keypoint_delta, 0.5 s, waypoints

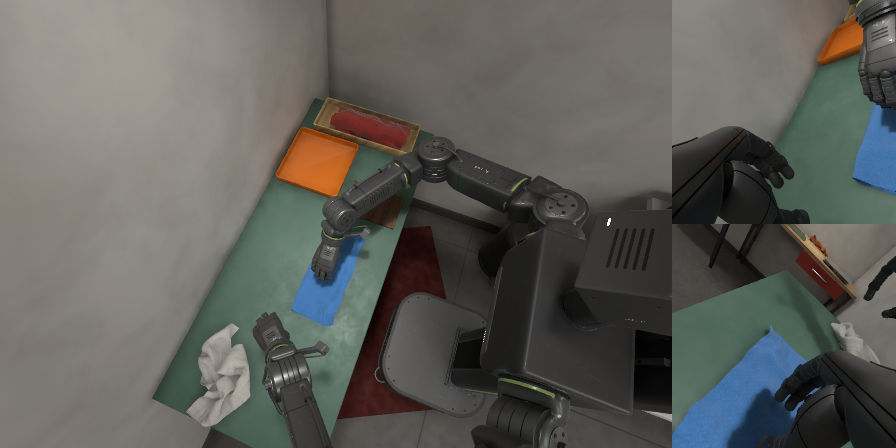R -19 939 261, 1 100 1, -38 1 -92, 33, tips 12 17 105, 18 62 105, 3 62 105, -11 63 102, -23 64 92. L -142 834 81, -6 100 7, 55 9 -83, 29, tips 12 -19 105, 18 -60 106, 4 -60 105, -10 -61 102, -23 -62 92. Base. Camera 1783, 0 92 39, 100 1 0

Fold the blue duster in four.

R497530494501499502501500502t500500500i500500500m500500500r500500500l500500500 L500500500t500500500i500500500m500500501r500500500l500500500 B500500500
